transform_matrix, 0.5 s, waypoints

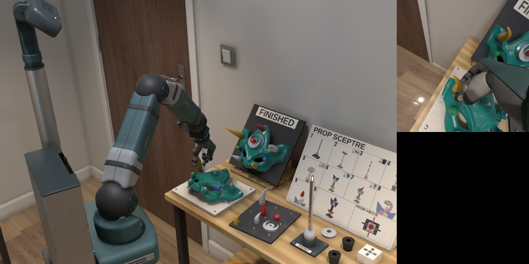R 507 390 875, -32 15 -94, 94 20 -29, 16, tips 15 25 124, 15 70 125, 6 43 73. Base. Camera -229 -1191 1906, 38 81 -46, 89 -45 -6
matrix: -0.146 0.935 -0.322 0.507 0.968 0.202 0.148 0.390 0.204 -0.290 -0.935 0.875; gripper: 0.016; thumb: 0.015 0.025 0.124; index: 0.015 0.070 0.125; middle: 0.006 0.043 0.073
base: 0.000 0.000 0.000

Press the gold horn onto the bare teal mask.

matrix: -0.382 0.915 -0.127 0.505 0.904 0.399 0.156 0.391 0.193 -0.055 -0.980 0.877; gripper: 0.017; thumb: 0.016 0.025 0.124; middle: 0.006 0.043 0.074
